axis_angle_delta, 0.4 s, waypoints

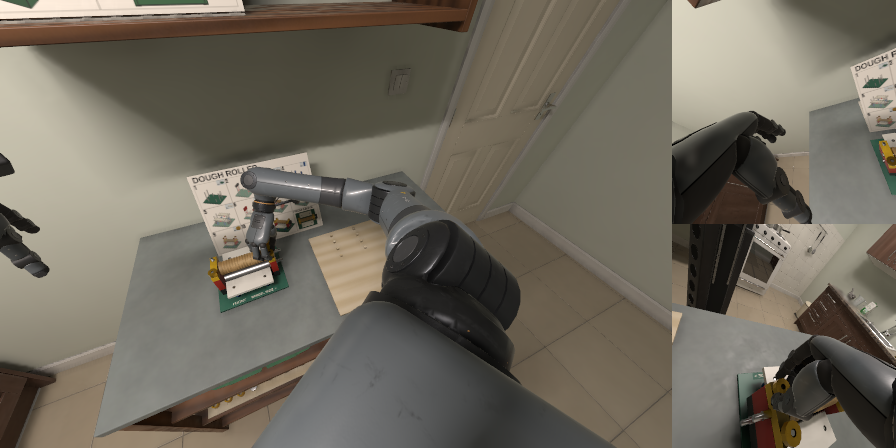R 518 -270 133, 0 0 -100, -35 94 0, 18, tips 16 29 124, 25 63 125, 6 63 125, -13 40 67. L 604 58 430, 0 0 -100, -100 0 0, 96, tips 17 13 122, 29 -106 123, 6 -107 125, -18 -107 121. Base. Head -53 47. Camera 99 -63 711, 41 -54 -73, -80 -61 0

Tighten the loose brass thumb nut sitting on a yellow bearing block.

right position: -0.1 0.0 0.0; rotation: 0.00 0.00 -1.00 49.0; gripper: 0.1; thumb: 0.2 2.1 -0.7; index: -0.1 -1.0 -0.4; middle: 0.0 -0.9 -0.5; ring: 0.0 0.0 -0.6
left position: 0.0 0.0 0.0; rotation: 0.67 -0.74 0.07 0.1
base: 0.0 0.0 0.0
